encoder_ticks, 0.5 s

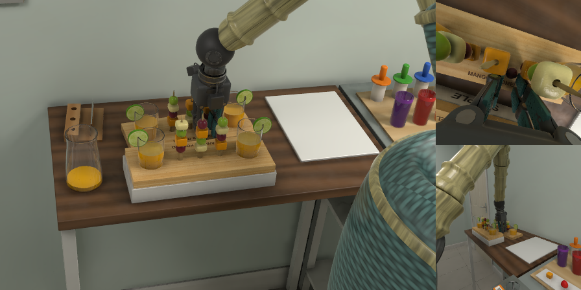R joints 140 5 27 106 -39 -41 65, 722 -36 46, 10 -3 -99, -29 -96 0, 24. Torso joints 539. Base. Camera -300 770 955, 62 -51 -59, -60 -80 7
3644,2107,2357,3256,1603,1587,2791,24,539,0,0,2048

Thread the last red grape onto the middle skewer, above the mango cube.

3694,2134,2364,3287,1614,1560,2765,18,539,0,0,2048
